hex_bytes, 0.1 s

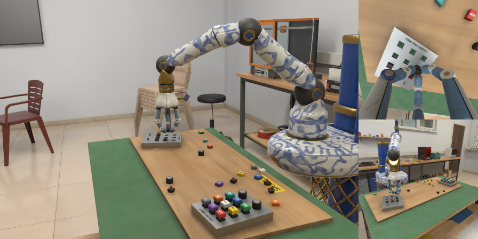R -58 379 1306, 0 100 0, 1 0 -100, 15, tips 0 -15 146, 14 8 146, -14 8 146. Base. Camera 462, -1 25 97, 100 4 0

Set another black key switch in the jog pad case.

7D379C8317FB7FD81FFEE80080080080080080080D80E7FC800800800
